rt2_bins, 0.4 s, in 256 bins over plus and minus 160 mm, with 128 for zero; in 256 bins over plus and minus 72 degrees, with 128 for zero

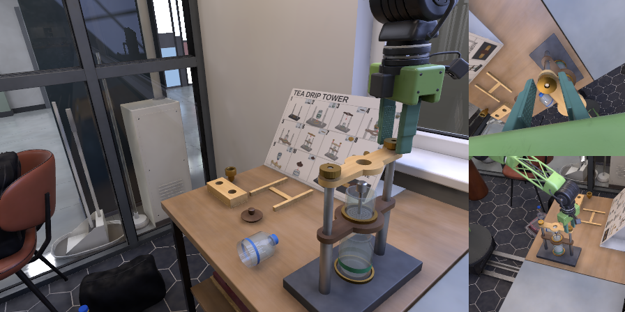R 1104 -203 250, 0 0 -100, -42 -91 0, 39. Base. Camera 625 -455 445, 49 79 -37, 83 -55 -8

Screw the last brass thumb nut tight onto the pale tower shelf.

0 128 128 128 128 128 122 159 128 128 128
